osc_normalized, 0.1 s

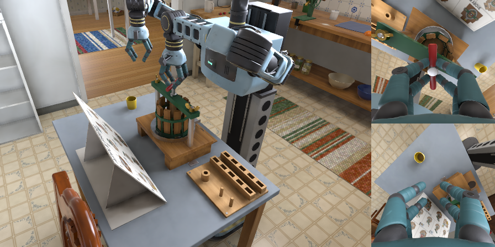R 352 -252 291, 0 0 -100, -80 60 0, 25, tips 19 -21 131, 19 21 131, -19 21 131, -19 -20 131. L 338 2 278, 0 0 -100, 49 -87 0, 8, tips 18 11 130, 19 -13 131, -19 -12 130, -19 12 130. Base. Camera 808 749 734, -47 -66 -59, -83 56 4

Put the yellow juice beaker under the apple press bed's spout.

[0.000, 0.000, 0.000, 0.000, 0.000, 0.000, 0.53, 0.000, 0.000, 0.000, 0.000, 0.000, 0.000, 0.000, 0.000, 0.000, 0.000, 0.000, 0.000, 0.005, 0.000, -0.001, -0.003, -0.011, -0.245, 1.00, 0.000, 0.000, 0.000, 0.000, 0.000, 0.000, 0.000, 0.000, 0.000, 0.000, 0.000, 0.000, 0.000, 0.000, 0.000]
